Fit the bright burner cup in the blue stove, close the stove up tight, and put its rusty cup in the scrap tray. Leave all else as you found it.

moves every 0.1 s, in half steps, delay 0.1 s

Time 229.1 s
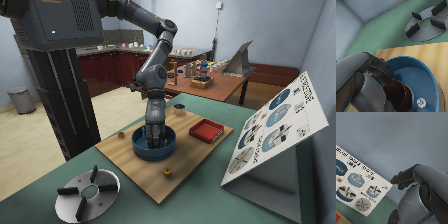C528 R517466376500600501583501444096t517487622i529606623m506607625r482607621e422442347 L486591373500600500494500600070t516497623i528410625m506410625r487460566e498511480

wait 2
Lt500496500i500503500m500503500
Lt500494500i499505500m500505500
Lt500494500i499505500
Lt500494500i499505500m500505500
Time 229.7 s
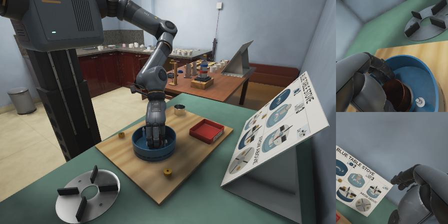C528 R517466376500600501583501444096t517487622i529606623m506607625r482607621e422442347 L486592373500600500494500600061t517492623i527414625m506414625r487460566e498511480

Lt500495500i500505500m500505500
Lt500496500i500505500m500505500
Lt500496500i500505500m500505500
Lt500496500i500505500m500505500
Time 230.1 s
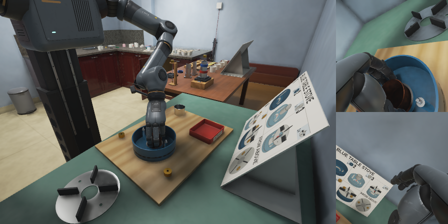C528 R517466376500600501583501444096t517487622i529606624m506607625r482607621e422442347 L486592373500600500494500600052t517488623i527419625m506419625r487460566e498511480

Lt500501500i500505500m500502500
Lt501500500i500501500m500501500
Lt500495500i500501500m500502499
Lt501490500i500502500m500504499r500500497
Lt500487499i500504500m500505499
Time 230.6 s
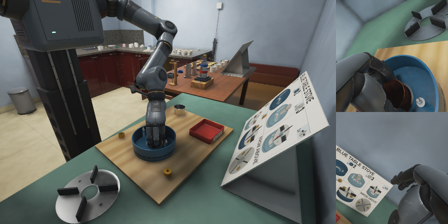C528 R517466376500600501583501444096t517487622i529606623m506607625r482607621e422442347 L486592373500600500494500600049t517488624i526422625m506421625r487460566e498511480

Lt500489499r500500497
Lt500489499i500506499m500506499r500500497
Lt501489499m500507499r500500497
hold
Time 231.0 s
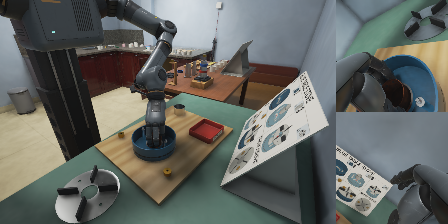C528 R517466376500600501583501444096t517487622i529606623m506607625r482607621e422442347 L486592373500600500494500600047t516486624i526422625m506421625r487460562e498511480

Lr500500497
L500496500
L500490500
L500478500r500499498
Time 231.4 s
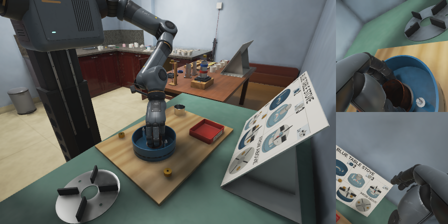C528 R517466376500600501583501444096t517487622i529606623m506607625r482607621e422442347 L486591373500600500494500600047t517486624i526423625m506422625r487460559e498511480

L500464500
L501446502
L503432501r500499499e520452508
L519432506
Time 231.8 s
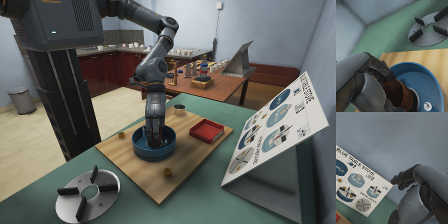C528 R517466376500600501583501444096t517487622i529606624m506607625r482607621e422442347 L486580373501600500494500600047t517486624i526423625m506422625r487459557e501504482

L537444514
L564464526501502502500
L589484534
L603494539
